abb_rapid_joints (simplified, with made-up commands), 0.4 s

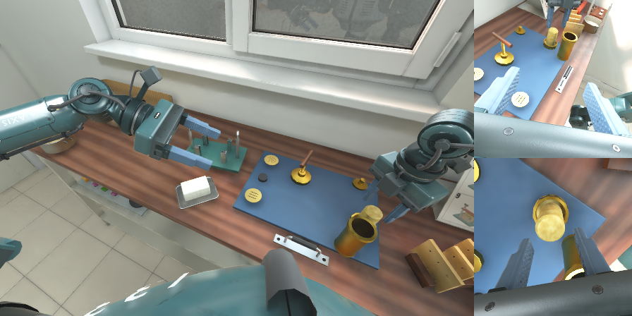R joints 107 58 -117 115 -87 75 -66, 410 -258 115, 0 1 -100, -87 -50 0, 50. L joints 64 72 -64 122 -47 48 -56, 387 121 253, 7 -90 -42, -100 -8 0, 78. Torso joints 382. Base. Camera 110 15 513, 70 13 -70, 18 -98 0
T_ROB_R: MoveAbsJ [106.9,58.0,-117.1,114.7,-87.0,74.6,-65.8], v10, fine, tool0;
T_ROB_R: g_MoveTo 49.8;
T_ROB_L: MoveAbsJ [63.7,71.8,-63.5,121.7,-47.1,47.5,-56.1], v10, fine, tool0;
T_ROB_L: g_MoveTo 78.0;
Set_torso [382.3];
Set_base [0.0,0.0,0.0];

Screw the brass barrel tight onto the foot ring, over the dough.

T_ROB_R: MoveAbsJ [110.8,56.4,-114.9,127.2,-85.0,77.3,-52.5], v200, fine, tool0;
T_ROB_R: g_MoveTo 69.8;
T_ROB_L: MoveAbsJ [63.7,71.7,-63.5,121.6,-47.1,47.5,-56.0], v10, fine, tool0;
Set_base [-0.1,-0.1,0.0];
